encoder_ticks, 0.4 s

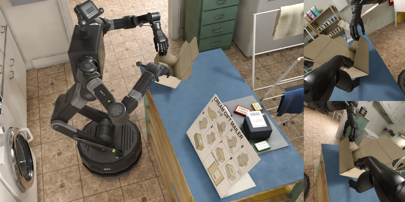R joints 75 58 -61 116 96 -63 -3, 424 -135 152, -4 15 -99, 50 86 12, 46, tips 15 30 123, 24 86 127, 8 95 129, -11 97 122, -29 70 109. L joints 58 46 -38 113 89 -79 -6, 428 131 148, -6 -16 -99, -46 88 -11, 39, tips 17 -31 122, 23 -81 126, 7 -89 128, -8 -97 123, -28 -70 109. Torso joints 279. Base. Camera 401 -1499 1412, -1 68 -73, 100 -2 -4
2898,2703,1353,3365,3139,1331,2008,46,15,30,123,24,86,127,8,95,129,-11,97,122,-29,70,109,2703,2576,1621,3332,3059,1151,1975,39,17,-31,122,23,-81,126,7,-89,128,-8,-97,123,-28,-70,109,279,0,0,2048

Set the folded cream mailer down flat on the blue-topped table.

2895,2666,1356,3305,3179,1308,1926,23,15,24,124,20,60,123,4,57,120,-13,61,118,-28,73,109,2707,2559,1620,3302,3067,1140,1944,8,16,-31,122,20,-56,122,4,-52,118,-13,-58,119,-27,-71,109,279,0,0,2047
